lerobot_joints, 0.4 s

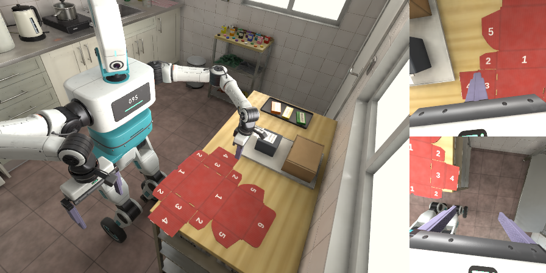R joints -12 118 27 114 -60 91 -147, 359 -360 256, 0 0 -100, 0 -100 0, 128. L joints 94 34 -96 71 -85 88 -140, 567 232 98, -1 0 -100, 5 -100 0, 0. Torso joints 329. Base. Camera 782 -527 932, -35 64 -69, 84 54 8
{"right_j1.pos": -11.9, "right_j2.pos": 118.0, "right_j3.pos": 27.5, "right_j4.pos": 113.5, "right_j5.pos": -59.6, "right_j6.pos": 90.8, "right_j7.pos": -146.5, "right_grip.pos": 100, "left_j1.pos": 94.1, "left_j2.pos": 33.7, "left_j3.pos": -96.4, "left_j4.pos": 71.1, "left_j5.pos": -85.1, "left_j6.pos": 87.6, "left_j7.pos": -140.4, "left_grip.pos": 0, "t1.pos": 329.2, "forward.pos": 0.0, "left.pos": 0.0, "turn_left.pos": 0.0}

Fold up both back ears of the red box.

{"right_j1.pos": -12.0, "right_j2.pos": 118.0, "right_j3.pos": 27.5, "right_j4.pos": 113.5, "right_j5.pos": -59.6, "right_j6.pos": 90.8, "right_j7.pos": -146.5, "right_grip.pos": 100, "left_j1.pos": 90.7, "left_j2.pos": 32.8, "left_j3.pos": -97.1, "left_j4.pos": 65.7, "left_j5.pos": -86.7, "left_j6.pos": 84.2, "left_j7.pos": -144.3, "left_grip.pos": 0, "t1.pos": 329.3, "forward.pos": 0.0, "left.pos": 0.0, "turn_left.pos": 0.0}
